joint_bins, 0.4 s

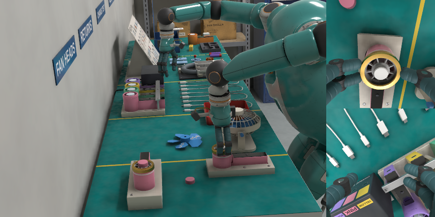R joints 88 76 -59 100 93 -92 -16, 508 -298 115, -1 0 -100, 50 87 0, 70, tips 0 -44 144, 12 43 145, -12 43 145. L joints 76 108 -69 118 -78 69 -61, 382 420 69, -2 -6 -100, 1 -100 6, 52, tips 0 36 133, 12 -34 133, -12 -34 133. Torso joints 423. Base. Camera 540 1657 661, 0 -94 -34, -100 2 -6

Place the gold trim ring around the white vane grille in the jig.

128 128 128 128 128 128 128 140 128 128 128 128 128 128 128 128 128 127 127 128 128 127 127 128 116 128 133 131 128 124 132 128 123 132 128 128 128 128
